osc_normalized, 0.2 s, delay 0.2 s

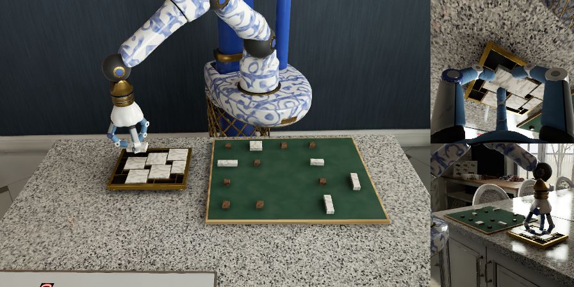R 251 -497 53, 1 0 -100, 38 92 1, 35, tips 0 -23 131, 25 12 133, -24 12 132. Base. Camera 1227 -547 694, -79 25 -56, 33 94 -5

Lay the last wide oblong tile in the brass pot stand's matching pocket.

[-0.014, -0.017, -0.035, 0.000, 0.000, 0.000, 0.71, 0.000, 0.000, 0.000, 0.000, 0.000, 0.000, 0.000, 0.000, 0.000, 0.000, 0.000, 0.000]
